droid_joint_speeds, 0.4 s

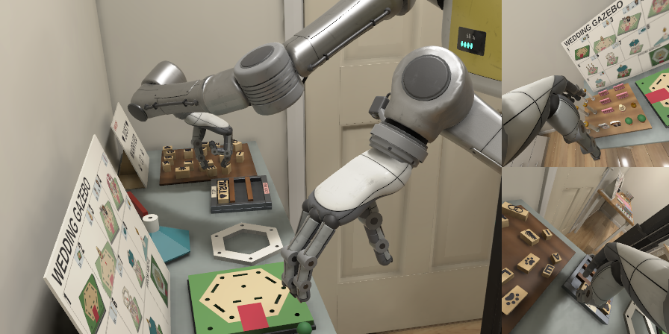R joints 67 1 107 71 -92 -99 127, 450 -507 72, 6 2 -100, -98 21 -6, 16, tips 15 28 134, 16 74 135, 7 46 79, -11 43 71. L joints 30 44 -39 135 25 -99 62, 552 201 217, 0 0 -100, -100 0 0, 104, tips 9 10 133, 25 -112 135, 6 -113 135, -11 -113 131. Torso joints 811. Base. Camera 866 688 596, -36 -84 -39, -91 41 -5

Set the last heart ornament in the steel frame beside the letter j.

[-0.16, 0.25, -0.19, -0.12, 0.15, 0.59, -1.26, 0.85, 0.000, 0.000, 0.000, 0.000, 0.000, 0.000, 0.000, 0.000, 0.000, 0.000, 0.000, 0.000, 0.00, 0.00, 0.00, 0.00, 0.00, 0.00, 0.00, 0.00, 0.000, 0.000, 0.000, 0.000, 0.000, 0.000, 0.000, 0.000, 0.000, 0.000, 0.000, 0.000, 0.000, 0.000, 0.000, 0.000]
